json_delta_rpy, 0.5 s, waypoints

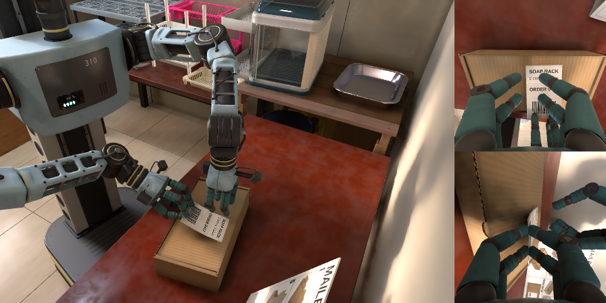R 494 25 725, 74 40 -54, 47 26 84, 0, tips 18 -7 129, 19 3 128, -19 3 128, -19 -7 130. L 557 86 745, -1 0 -100, 42 -91 0, 24, tips 19 20 131, 19 -20 131, -19 -20 131, -19 20 131. Base. Camera 943 -335 1352, -52 59 -61, 74 68 2

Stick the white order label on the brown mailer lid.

{"right": {"position": {"x": -5.1, "y": -1.7, "z": -16.7}, "rotation": {"roll": -2.9, "pitch": 5.7, "yaw": -0.1}, "thumb": {"thumb_x": 0.0, "thumb_y": 16.6, "thumb_z": -9.5}, "index": {"index_x": 0.0, "index_y": -25.6, "index_z": -18.6}, "middle": {"middle_x": 0.0, "middle_y": -26.7, "middle_z": -20.7}, "ring": {"ring_x": 0.0, "ring_y": 27.6, "ring_z": -18.5}}, "left": {"position": {"x": 8.5, "y": -23.6, "z": -34.5}, "rotation": {"roll": -0.1, "pitch": -0.5, "yaw": 0.2}, "thumb": {"thumb_x": 0.0, "thumb_y": -0.1, "thumb_z": 0.1}, "index": {"index_x": 0.0, "index_y": 0.3, "index_z": 0.1}, "middle": {"middle_x": 0.0, "middle_y": -0.1, "middle_z": 0.1}, "ring": {"ring_x": 0.0, "ring_y": 0.4, "ring_z": 0.2}}}
